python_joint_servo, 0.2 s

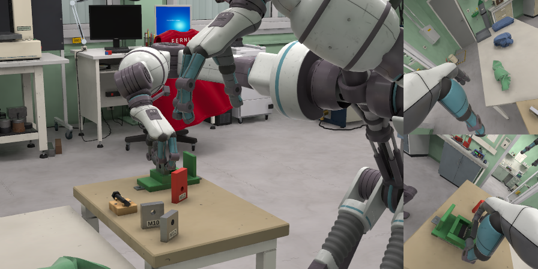R joints -20 96 57 123 117 -60 -41, 558 -327 47, -1 1 -100, 31 95 0, 30, tips 24 23 135, 25 92 135, 8 56 79. L joints 133 32 -64 87 65 -98 48, 859 109 319, 0 0 -100, -100 0 0, 119, tips 22 14 152, 30 -130 154, 6 -130 154. Torso joints 287. Camera 1656 807 524, -72 -65 -24, -67 74 0
right.servo_j([-0.344, 1.670, 0.995, 2.141, 2.049, -1.047, -0.712])
right.gripper.move(0.030)
right.move_thumb(0.024, 0.023, 0.135)
right.move_index(0.025, 0.092, 0.135)
right.move_middle(0.008, 0.056, 0.079)
left.servo_j([2.328, 0.553, -1.112, 1.522, 1.127, -1.705, 0.838])
left.gripper.move(0.119)
left.move_thumb(0.022, 0.014, 0.152)
left.move_index(0.030, -0.130, 0.154)
left.move_middle(0.006, -0.130, 0.154)
torso.move(0.287)

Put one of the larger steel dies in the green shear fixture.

right.servo_j([-0.308, 1.675, 1.010, 2.144, 2.054, -1.070, -0.658])
right.gripper.move(0.037)
right.move_thumb(0.023, 0.016, 0.143)
right.move_index(0.023, 0.098, 0.144)
right.move_middle(0.008, 0.055, 0.083)
